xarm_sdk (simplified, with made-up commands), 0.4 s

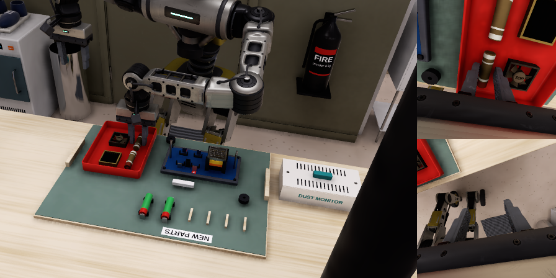R 323 -245 1024, 0 0 -100, 17 -98 0, 60. L 386 9 872, 0 0 -100, 28 -96 1, 26. Camera 1172 513 1614, -74 -27 -62, -40 91 8
right.set_servo_cartesian([323.2, -244.9, 1024.4, 180.0, 0.1, 9.9])
right.set_gripper_position(461)
left.set_servo_cartesian([386.4, 9.1, 871.7, 179.7, -0.2, 16.2])
left.set_gripper_position(199)

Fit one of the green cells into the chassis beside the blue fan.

left.set_servo_cartesian([387.3, 9.6, 904.8, 179.7, -0.2, 16.1])
left.set_gripper_position(203)
